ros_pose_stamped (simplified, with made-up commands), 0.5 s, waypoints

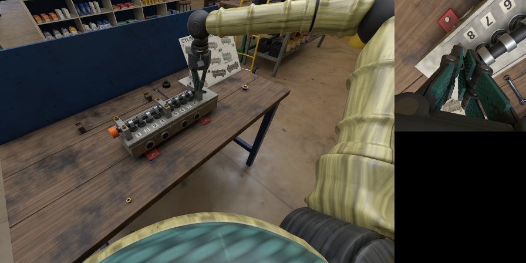R 723 -287 175, 1 0 -100, 60 80 1, 6. Base. Camera 124 -31 571, 63 -26 -73, -38 -92 0
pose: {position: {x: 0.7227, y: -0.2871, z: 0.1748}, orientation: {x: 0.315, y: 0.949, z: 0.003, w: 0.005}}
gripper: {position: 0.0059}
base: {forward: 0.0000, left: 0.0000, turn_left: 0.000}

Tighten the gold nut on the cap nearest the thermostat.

pose: {position: {x: 0.7230, y: -0.2877, z: 0.1755}, orientation: {x: 0.737, y: 0.676, z: 0.008, w: 0.005}}
gripper: {position: 0.0000}
base: {forward: 0.0000, left: 0.0001, turn_left: 0.000}
